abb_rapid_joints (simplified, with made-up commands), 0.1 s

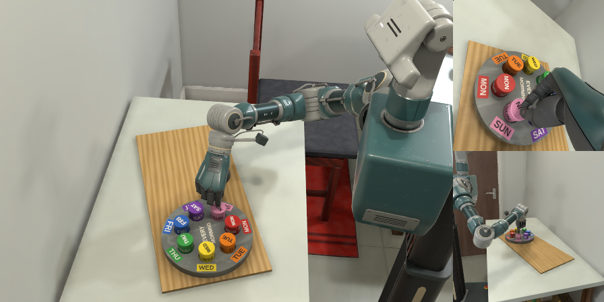R joints 36 39 -45 113 -104 77 143, 426 -34 89, 0 0 -100, 1 100 0, 0, tips 15 40 124, 17 51 125, 6 44 72, -10 40 64, -21 39 58. Torso joints 714. Base. Camera 185 805 1110, 18 -70 -69, -96 -26 1
MoveAbsJ [36.0,39.0,-44.8,112.7,-103.8,77.3,143.2], v10, fine, tool0;
g_MoveTo 0.0;
Set_thumb [15.0,39.9,124.4];
Set_index [16.8,51.1,125.3];
Set_middle [6.2,43.7,72.0];
Set_ring [-9.8,40.0,63.5];
Set_little [-21.3,39.2,57.6];
Set_torso [714.2];
Set_base [0.0,0.0,0.0];

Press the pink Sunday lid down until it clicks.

MoveAbsJ [34.5,38.6,-45.6,111.0,-105.0,75.7,141.2], v150, fine, tool0;
Set_thumb [15.9,45.0,122.9];
Set_index [17.6,46.3,123.6];
Set_middle [6.2,43.7,69.0];
Set_ring [-9.8,40.5,62.1];
Set_little [-21.2,39.2,55.9];
